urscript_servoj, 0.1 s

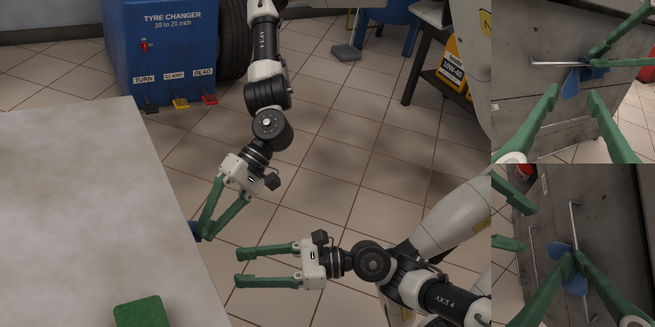R joints 105 42 -116 110 1 -43 -161, 639 -153 753, 69 35 -63, 67 1 74, 2. L joints 68 8 -108 79 61 -33 -141, 581 -80 704, 89 -41 -21, -42 -91 0, 50. Torso joints 361. Camera 879 486 1487, -34 -70 -63, -92 38 8
servoj([1.8410, 0.7399, -2.0264, 1.9198, 0.0124, -0.7550, -2.8060]) # right
rq_move(251) # right
servoj([1.1825, 0.1393, -1.8804, 1.3765, 1.0725, -0.5776, -2.4538]) # left
rq_move(152) # left
set_torso([0.361])

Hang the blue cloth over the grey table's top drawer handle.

servoj([1.7805, 0.7087, -2.1403, 1.8860, 0.3163, -0.7709, -2.9956]) # right
rq_move(255) # right
servoj([1.1810, 0.1384, -1.8806, 1.3726, 1.0724, -0.5756, -2.4514]) # left
